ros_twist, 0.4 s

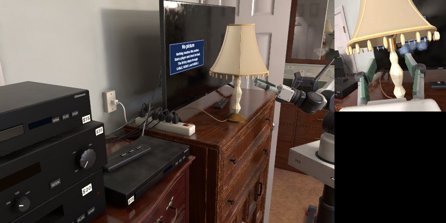R 455 -152 1429, 71 -61 35, -65 -76 -1, 67. Base. Camera 1360 800 1693, -41 -86 -30, -90 43 -2

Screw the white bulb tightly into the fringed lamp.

twist: {linear: {x: -0.010, y: -0.031, z: -0.002}, angular: {x: 0.05, y: 0.00, z: 0.37}}
gripper: {position: 0.067}
cmd_vel: {linear: {x: 0.000, y: 0.000}, angular: {z: 0.000}}
